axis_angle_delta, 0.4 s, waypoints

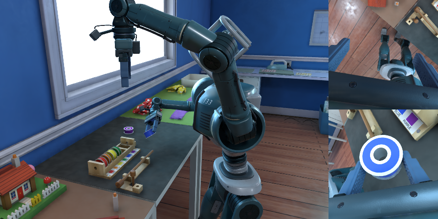R 346 -356 105, 21 79 -58, 59 -58 -57, 62. L 420 233 531, 0 0 -100, 0 -100 0, 110. Base. Camera 356 1055 694, -6 -95 -31, -100 7 -1

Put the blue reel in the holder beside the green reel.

right position: 4.6 2.0 2.1; rotation: 0.20 0.68 -0.70 40.2; gripper: 5.7
left position: 0.0 0.0 0.0
base: 0.0 0.0 0.0
